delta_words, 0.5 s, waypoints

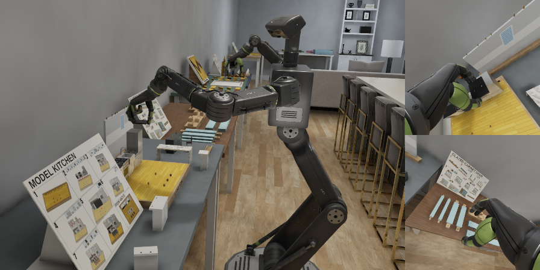R 187 280 2253, -1 100 1, -95 -1 32, 68, tips 15 5 125, 24 88 126, 6 88 125, -10 40 66, -22 39 59. L -240 398 1561, -3 100 0, 99 3 -16, 45, tips 16 -14 124, 24 -75 125, 7 -75 125, -10 -42 56, -22 -42 51. Base. Camera 598, 1 28 96, 100 -4 0

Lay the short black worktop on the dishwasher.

R right 0 open 1t500500500m500500500r500500500l500500500 L left 41 down 36 near 49 tipaway 0 close 14t501488498i500506499m500506498r500500500l501501501 B500500500
